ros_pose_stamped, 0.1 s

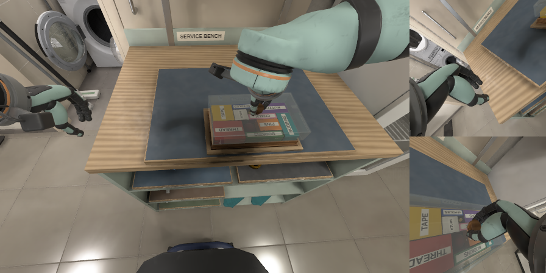R 506 -157 112, 2 -2 -100, 70 -71 3, 21, tips 13 22 105, 17 56 106, 4 55 105. L 448 230 141, 0 0 -100, -100 -1 0, 25, tips 13 -21 105, 17 -58 105, 3 -58 105. Base. Head -3 39. Camera 236 -4 403, 55 -4 -84, -5 -100 2
right_pose: {position: {x: 0.5064, y: -0.1571, z: 0.1124}, orientation: {x: 0.926, y: 0.378, z: 0.006, w: 0.011}}
right_gripper: {position: 0.0213}
right_thumb: {thumb_x: 0.0128, thumb_y: 0.0218, thumb_z: 0.1045}
right_index: {index_x: 0.0175, index_y: 0.0560, index_z: 0.1057}
right_middle: {middle_x: 0.0035, middle_y: 0.0554, middle_z: 0.1053}
left_pose: {position: {x: 0.4482, y: 0.2302, z: 0.1408}, orientation: {x: 0.710, y: -0.704, z: -0.001, w: 0.001}}
left_gripper: {position: 0.0246}
left_thumb: {thumb_x: 0.0128, thumb_y: -0.0205, thumb_z: 0.1047}
left_index: {index_x: 0.0173, index_y: -0.0578, index_z: 0.1052}
left_middle: {middle_x: 0.0034, middle_y: -0.0576, middle_z: 0.1055}
base: {forward: 0.0000, left: 0.0000, turn_left: 0.000}
head: {pan: -0.057, tilt: 0.677}

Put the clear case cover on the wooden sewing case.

right_pose: {position: {x: 0.5058, y: -0.1569, z: 0.1107}, orientation: {x: 0.925, y: 0.379, z: 0.006, w: 0.011}}
right_gripper: {position: 0.0064}
right_thumb: {thumb_x: 0.0138, thumb_y: 0.0346, thumb_z: 0.1014}
right_index: {index_x: 0.0169, index_y: 0.0463, index_z: 0.1028}
right_middle: {middle_x: 0.0032, middle_y: 0.0516, middle_z: 0.1038}
left_pose: {position: {x: 0.4479, y: 0.2303, z: 0.1409}, orientation: {x: 0.710, y: -0.704, z: -0.001, w: 0.001}}
left_gripper: {position: 0.0248}
left_thumb: {thumb_x: 0.0127, thumb_y: -0.0206, thumb_z: 0.1047}
left_index: {index_x: 0.0173, index_y: -0.0579, index_z: 0.1052}
